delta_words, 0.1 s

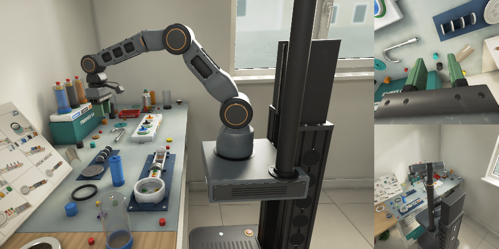R -353 253 871, 0 100 0, -18 0 -98, 40. Base. Camera 427, -1 35 94, 100 4 0

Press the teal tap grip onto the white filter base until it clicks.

R left 35 down 44 away 15 cw 1 B500500500
